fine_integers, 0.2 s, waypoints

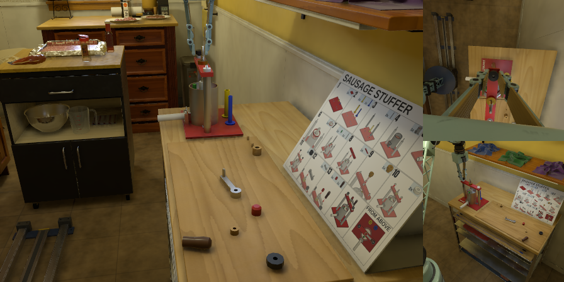R 834 417 1122, 0 0 -100, 100 -8 0, 29. Base. Camera 656 -946 1378, 14 90 -41, 99 -16 -1
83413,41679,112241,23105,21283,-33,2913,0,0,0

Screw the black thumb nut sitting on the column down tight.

83408,41682,112247,26599,16719,-33,63,5,-2,0
